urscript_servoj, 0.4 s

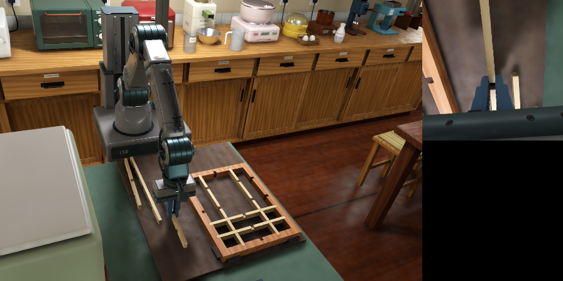R joints 4 36 1 90 -1 54 -1, 621 -29 848, 1 0 -100, -3 -100 0, 8. Torso joints 405. Base. Camera 1312 -317 1627, -72 40 -56, 41 91 12
servoj([0.0673, 0.6223, 0.0211, 1.5640, -0.0113, 0.9487, -0.0110])
rq_move(236)
set_torso([0.405])
set_base([0.000, 0.000, 0.0000])

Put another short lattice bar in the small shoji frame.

servoj([-0.0574, 0.5952, -0.0487, 1.5334, 0.0300, 1.0048, 0.3418])
rq_move(255)
set_base([0.000, 0.000, 0.0002])
